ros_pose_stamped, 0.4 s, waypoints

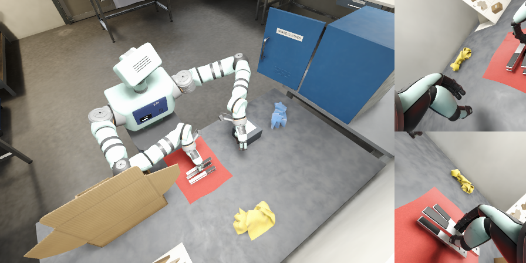R 477 59 56, 0 0 -100, 100 -9 0, 12, tips 12 25 104, 17 48 105, 3 50 105. L 523 271 112, 0 -1 -100, -96 29 0, 24, tips 12 -21 104, 18 -57 105, 4 -57 105. Base. Camera 884 -138 925, -54 28 -79, 54 84 -7
right_pose: {position: {x: 0.4765, y: 0.0591, z: 0.0562}, orientation: {x: 0.739, y: 0.673, z: 0.001, w: 0.001}}
right_gripper: {position: 0.0116}
right_thumb: {thumb_x: 0.0122, thumb_y: 0.0249, thumb_z: 0.1044}
right_index: {index_x: 0.0167, index_y: 0.0480, index_z: 0.1052}
right_middle: {middle_x: 0.0035, middle_y: 0.0502, middle_z: 0.1051}
left_pose: {position: {x: 0.5229, y: 0.2706, z: 0.1119}, orientation: {x: 0.596, y: -0.803, z: 0.003, w: 0.001}}
left_gripper: {position: 0.0240}
left_thumb: {thumb_x: 0.0124, thumb_y: -0.0208, thumb_z: 0.1043}
left_index: {index_x: 0.0182, index_y: -0.0574, index_z: 0.1050}
left_middle: {middle_x: 0.0039, middle_y: -0.0573, middle_z: 0.1051}
base: {forward: 0.0000, left: 0.0000, turn_left: 0.000}

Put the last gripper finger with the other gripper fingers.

right_pose: {position: {x: 0.4768, y: 0.0582, z: 0.0399}, orientation: {x: 0.744, y: 0.668, z: 0.000, w: 0.002}}
right_gripper: {position: 0.0000}
right_thumb: {thumb_x: 0.0127, thumb_y: 0.0450, thumb_z: 0.0974}
right_index: {index_x: 0.0170, index_y: 0.0351, index_z: 0.0993}
right_middle: {middle_x: 0.0035, middle_y: 0.0429, middle_z: 0.1016}
left_gripper: {position: 0.0243}
left_thumb: {thumb_x: 0.0125, thumb_y: -0.0201, thumb_z: 0.1044}
left_index: {index_x: 0.0182, index_y: -0.0575, index_z: 0.1049}
left_middle: {middle_x: 0.0039, middle_y: -0.0574, middle_z: 0.1050}
base: {forward: 0.0000, left: -0.0002, turn_left: 0.000}
